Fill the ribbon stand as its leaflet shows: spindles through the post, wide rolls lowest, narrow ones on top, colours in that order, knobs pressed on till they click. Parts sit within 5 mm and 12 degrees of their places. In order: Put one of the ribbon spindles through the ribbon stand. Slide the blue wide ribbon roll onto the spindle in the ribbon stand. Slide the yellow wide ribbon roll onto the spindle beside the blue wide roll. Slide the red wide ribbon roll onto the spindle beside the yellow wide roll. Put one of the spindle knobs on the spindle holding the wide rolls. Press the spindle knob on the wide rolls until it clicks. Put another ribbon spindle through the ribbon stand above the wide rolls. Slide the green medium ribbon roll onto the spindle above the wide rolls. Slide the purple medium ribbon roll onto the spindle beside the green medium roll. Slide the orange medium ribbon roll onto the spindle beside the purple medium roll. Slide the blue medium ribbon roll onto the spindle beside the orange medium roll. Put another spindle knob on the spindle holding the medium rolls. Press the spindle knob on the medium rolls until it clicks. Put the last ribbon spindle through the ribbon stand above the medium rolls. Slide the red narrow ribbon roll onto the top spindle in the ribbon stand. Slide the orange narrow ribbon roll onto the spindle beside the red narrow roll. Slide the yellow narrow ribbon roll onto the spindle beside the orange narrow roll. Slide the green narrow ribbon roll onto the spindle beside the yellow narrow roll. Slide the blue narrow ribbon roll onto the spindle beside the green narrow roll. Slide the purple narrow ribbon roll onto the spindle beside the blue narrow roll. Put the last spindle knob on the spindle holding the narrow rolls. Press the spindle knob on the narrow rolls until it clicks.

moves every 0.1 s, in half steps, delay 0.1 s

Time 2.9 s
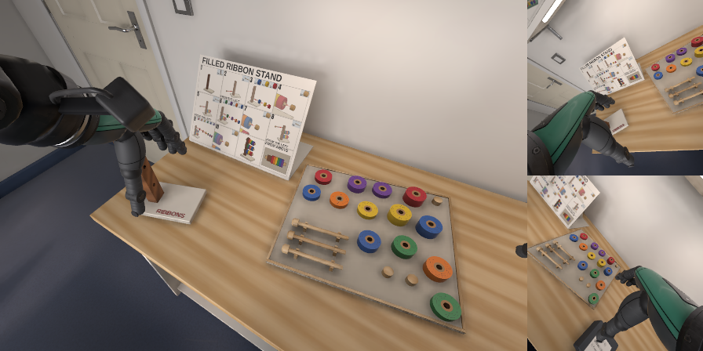C547 R574569272500600500523500597096t515488623i521606624m504606625r487607622l472604602e608540175 L462560314500600500477500403096t515512623i521394624m504394625r487393622l472396602e396559254

hold
B502502500
B507508500
B514516501
B521524502
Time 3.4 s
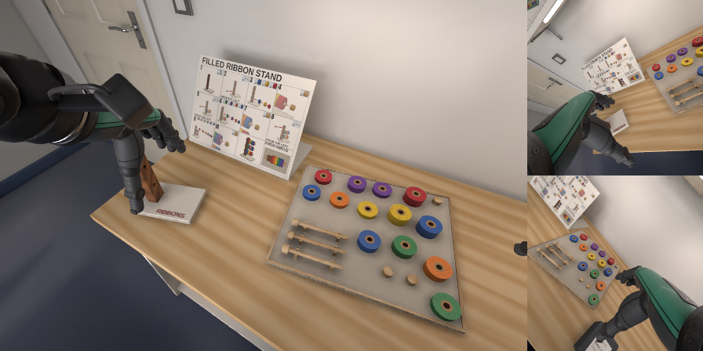C547 R572569275499600500523500597096t515488623i521606624m504606625r487607622l472604602e606540178 L460559316500600500477500403096t515512623i521394624m504394625r487393622l472396602e393559257

L494504508 B527530502
B532536502
B535541503
B538544503
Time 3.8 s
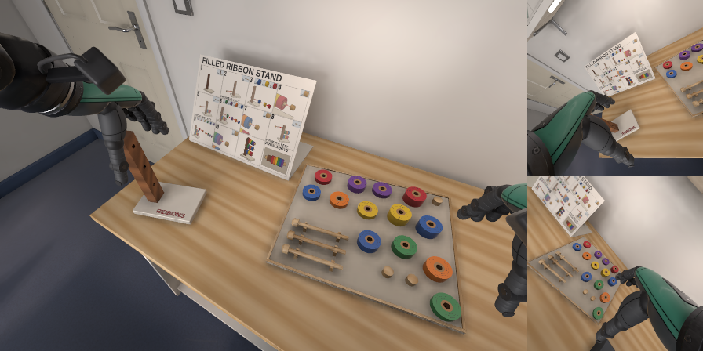C547 R560569291500600500522500598096t515488623i521606624m504606625r487607622l472604602e595540194 L448560332500600500478500403096t515512623i521394624m504394625r487393622l472396602e382559271

B539544503
R498498500 B539544503
B536542503
B533538502
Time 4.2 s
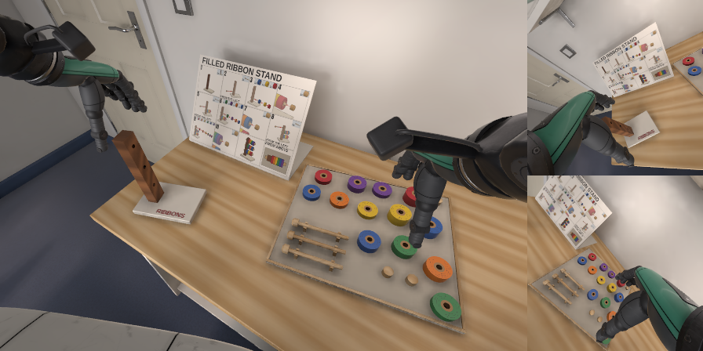C547 R545569311500600500521501598096t515488623i521606624m504606625r487607622l472604602e581540213 L433560351500600499478499402096t515512623i521394624m504394625r487393622l472396602e367559289

L500498496 B528532502
B523526501
B516518501
B509510501
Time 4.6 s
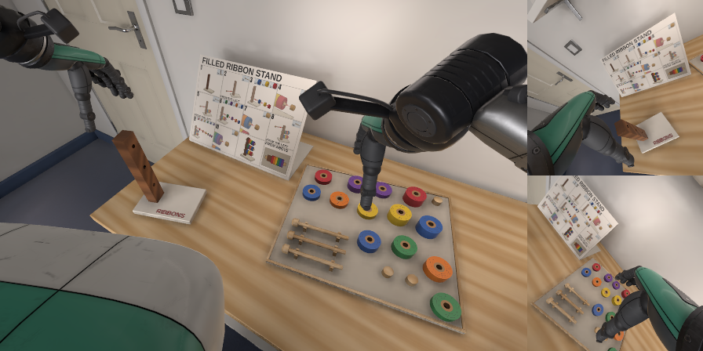C547 R536569322500600499521501598096t515488623i521606624m504606625r487607622l472604602e573540224 L424560362500600499479499402096t515512623i521394624m504394625r487393622l472396602e360559299

hold
hold
hold
hold
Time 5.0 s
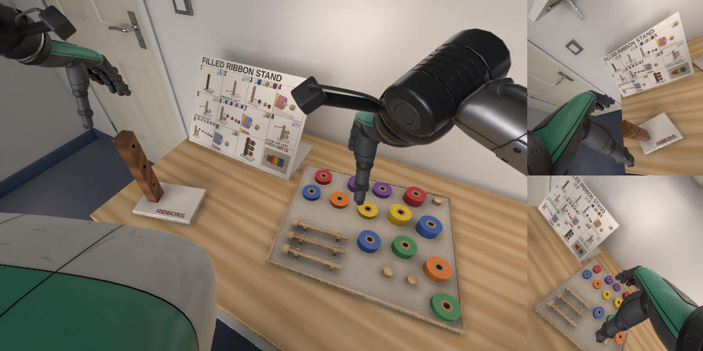C547 R535569323500600500521500598096t515488623i521606624m504606625r487607622l472604602e571539227 L423560363500600500479500402096t515512623i521394624m504394625r487393622l472396602e358559301

hold
hold
hold
hold
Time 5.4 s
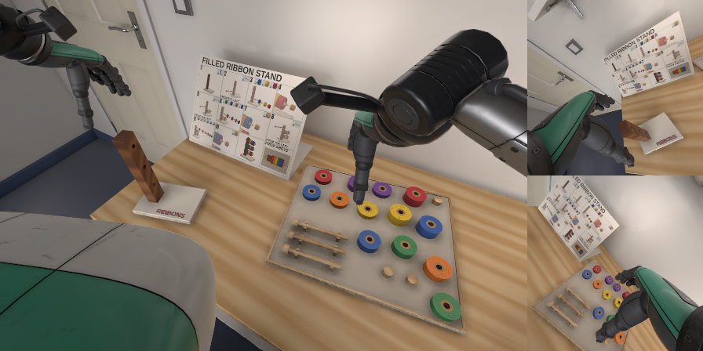C547 R535569324500600500521500598096t515488623i521606624m504606625r487607622l472604602e571540227 L423560363500600500479500402096t515512623i521394624m504394625r487393622l472396602e357559301

R500490498e496490496 L500490498e506508510
R498472496502500500500e493468488 L500472494502500500500e517514525
R498454494e487444483 L500456494e527510531
R498448494e487432485 L498450494e533504528
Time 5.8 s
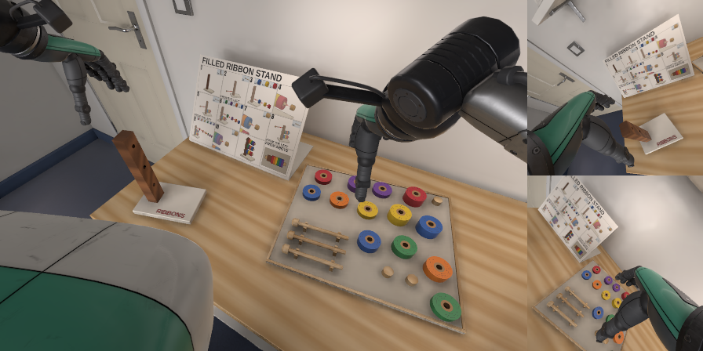C547 R535565323500600500521500598096t515488623i521606624m504606625r487607622l472604602e571537226 L423556363500600501479501402096t515512623i521394624m504394625r487393622l472396602e359561303

R500462498e488436491 L498462500e535504524
R502480506498500500500e492454498 L500482506498500502500e537514524
R504500508 L502502508496500502500e535524524
hold
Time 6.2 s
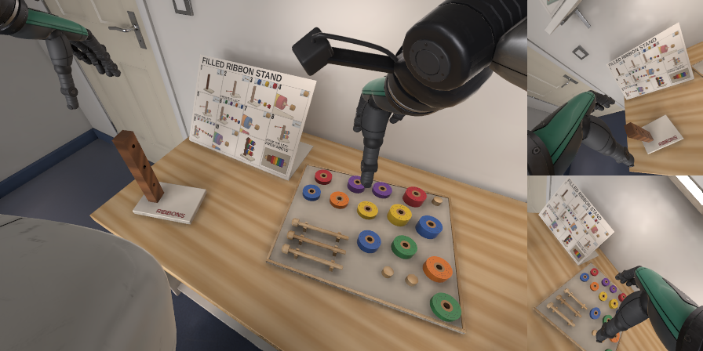C547 R535558323500600500521500598096t515488623i521606624m504606625r487607622l472604602e568524224 L422550362500600500479500402096t515512623i521394624m504394625r487393622l472396602e367563309

L502502502
hold
hold
hold
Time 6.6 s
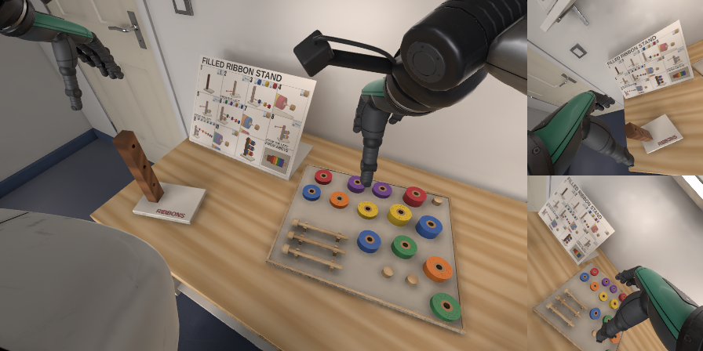C547 R535559323500600500521500598096t515488623i521606624m504606625r487607622l472604602e568525224 L423550363500600499479499402096t515512623i521394624m504394625r487393622l472396602e368564310

Li499500500m500504500
Li498500500m500524497r500516501l500505502
Li496500500m501550480r500543492l502529507
Li495500500m502553457r502561465l506557491
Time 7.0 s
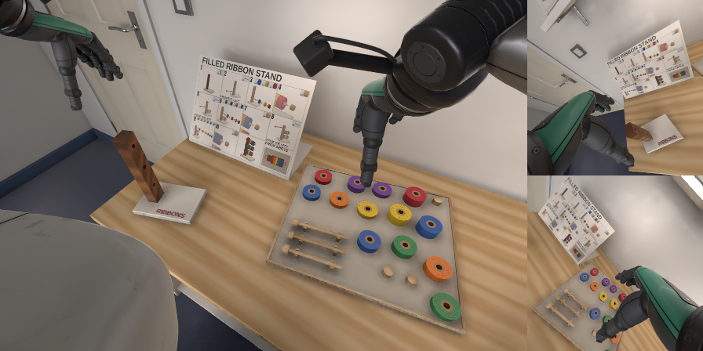C547 R535559324500600500521500598096t515488623i521606624m504606625r487607622l472604602e568525224 L423550363500600499479499402094t515512623i519394624m504412624r487405623l472400604e368564310

Lm502531458r503545448l507557463
Lm501511476l504530455
Ll500506469
Lm500501495l500500491
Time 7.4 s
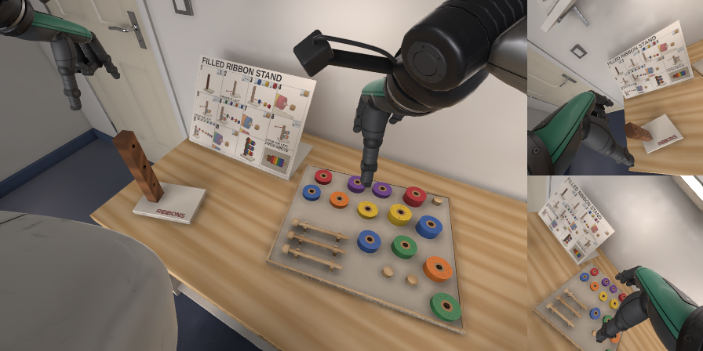C547 R535559324500600500521500598096t515488623i521606624m504606625r487607622l472604602e568525224 L423550363500600499479499402071t515512623i515396624m506456579r490460570l478462564e368564310

Lr500500496l501499496
hold
Ri501500500m501500500r500484501l500495502 Lr500500498l500500498
Ri502500500r500456492l502471507 Lr500500499l500500499
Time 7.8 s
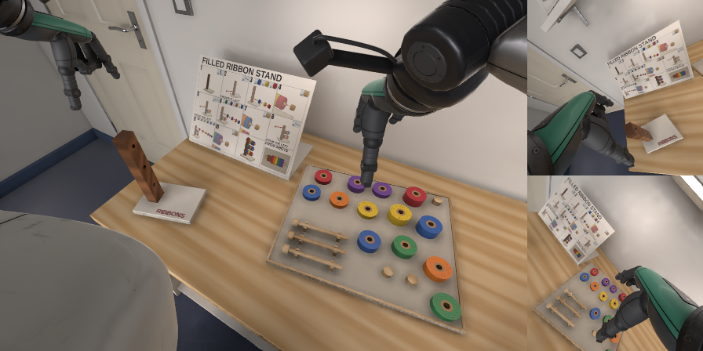C547 R535559323500600500521500598096t515488623i521606624m504606625r487606622l472604602e568525224 L423550363500600499479499402071t515512623i515396624m506456575r490460567l479461560e368564310

Ri502500500m502500500r502439465l506443491
Rr503455448l507443463
Rl504470455
Rl500494469
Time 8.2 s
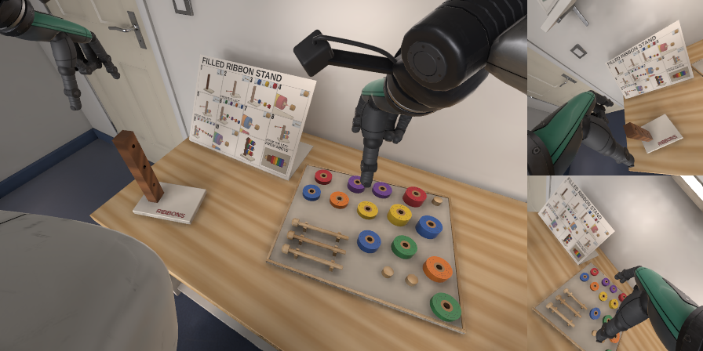C547 R535559323500600500521500598096t515488623i523605624m506606625r490540578l479539580e568525224 L423550363500600499479499402071t515512623i515396624m506456575r490460566l479461559e368564310

Rl500502489
R500500498t500501500i500495501m500498500r500501496l501501496 L500500500t500498501i500502501
R510512490t500507501i500490501m500493500 L516510493t500493501i500507501e496500498
R525528477500502500500t500511501i500486501m500488500 L535524486502502498500t500488501i500512501e486496491
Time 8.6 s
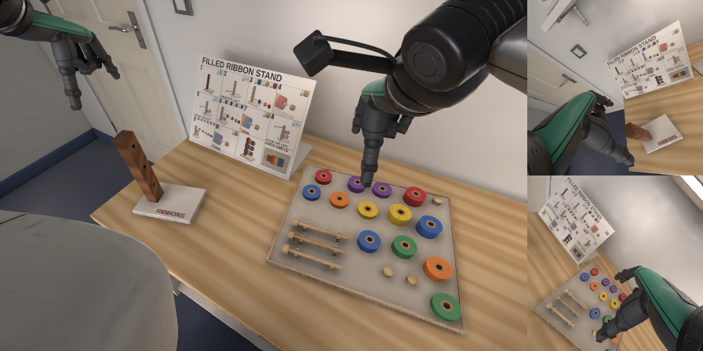C547 R535559323500600500521500598096t515489623i523602625m506605625r490540568l479539560e568525224 L423550363500600499479499402069t515511623i515398625m506456575r490460566l479461559e368564310

R546548462t500515501i501488500m500488500 L559540475504504498500t500487501i500512497e481490487
R558560451500504500500t500512500i501489500m500488500 L576552466504504498500i500511491e488490491
R565572447500504500500t500511500i500496500m500488500 L588564462504504500500i500511484e502504502
R567572447500506500500i500496500m500495500 L590564462504504498500t500499497i501510486
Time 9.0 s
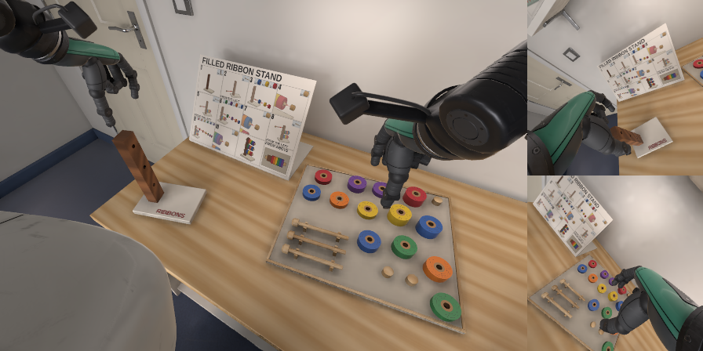C547 R545569315500600500523500597067t515505624i524586626m506589625r490540567l479539560e575535217 L435559357500600502477502403045t515497625i515416619m506456575r490460566l479461559e366563309

R558566457500506500500t500501500i499500500 L582558468502504498500t500494493i501510492
R546556468498506498500t500505500i500497500m500498500r500500499l500500499e533690528 L567548471502504498500t500489485i501510498
R541550474498506498500t500501500i500499500m500499500l500499500e508678538 L557542475t500489484i501510499
R551558472498510498500t500503500i500498500m500498500e485656521 L561548473502504498500t501491489i501505500
